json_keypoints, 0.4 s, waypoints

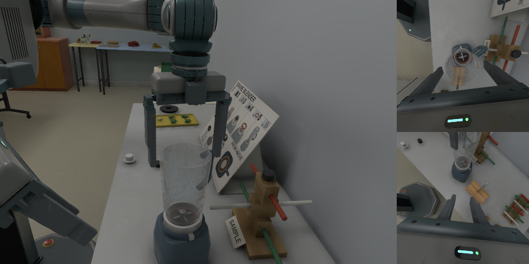R 513 -347 273, 28 42 -87, 83 -56 0, 44. L 628 -138 285, 0 0 -100, 86 51 0, 128. Base. Camera 709 -596 550, -12 90 -42, 99 15 6
{"right": {"points": [479.5, -397.1, 376.6, 486.1, -329.3, 272.7, 539.4, -365.3, 272.5]}, "left": {"points": [627.5, -138.5, 405.0, 691.4, -100.7, 285.2, 564.1, -176.3, 284.9]}, "base": [0.0, 0.0, 0.000]}

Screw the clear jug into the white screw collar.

{"right": {"points": [478.6, -396.8, 377.1, 485.3, -329.0, 273.2, 538.6, -365.0, 273.0]}, "left": {"points": [627.3, -138.8, 409.0, 679.1, -85.5, 289.2, 576.1, -191.8, 288.8]}, "base": [-0.1, 0.1, 0.000]}
